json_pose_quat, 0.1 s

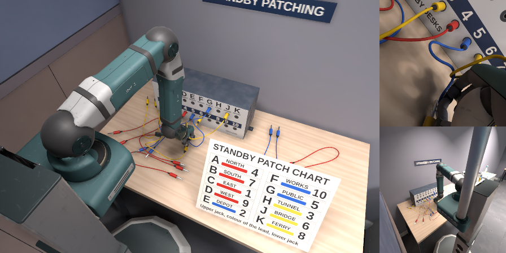R 478 -95 11, -5 -15 -99, 100 -3 -4, 0, tips 17 42 107, 20 51 108, 7 44 63. Base. Camera -150 -433 963, 58 30 -76, 42 -91 -5
{"arm": {"position": [0.478, -0.095, 0.011], "rotation": [0.038, 0.714, 0.696, -0.069], "gripper": 0.000, "thumb": [0.017, 0.042, 0.107], "index": [0.020, 0.051, 0.108], "middle": [0.007, 0.044, 0.063]}, "base": [0.000, 0.000, 0.000]}

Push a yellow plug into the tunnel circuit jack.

{"arm": {"position": [0.477, -0.093, 0.038], "rotation": [0.036, 0.711, 0.698, -0.070], "thumb": [0.019, 0.054, 0.099], "index": [0.021, 0.039, 0.101], "middle": [0.007, 0.045, 0.063]}}
